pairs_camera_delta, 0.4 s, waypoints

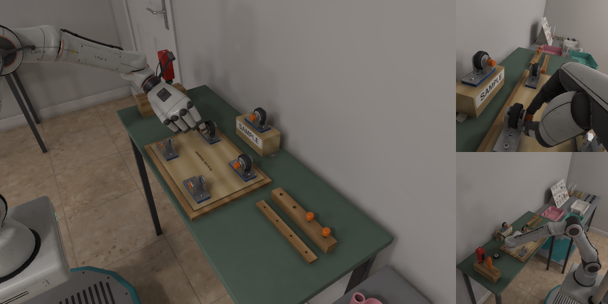R -90 -81 1059, 52 61 60, 46 39 -80, 1, tips 17 52 176, 22 84 178, 9 64 89, -14 61 79, -31 59 72. Base. Camera 665, -3 -78 -62

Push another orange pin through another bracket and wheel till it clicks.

position x=+0 y=-1 z=-1 rotation rx=+0.2 ry=-0.5 rz=-0.8 grip=+4 thumb thumb_x=+0 thumb_y=-3 thumb_z=+0 index index_x=+0 index_y=+2 index_z=+0 middle middle_x=+0 middle_y=+0 middle_z=+0 ring ring_x=-1 ring_y=+0 ring_z=+0 little little_x=+1 little_y=-1 little_z=+1 | base forward=+1 left=+0 turn_left=+0.0
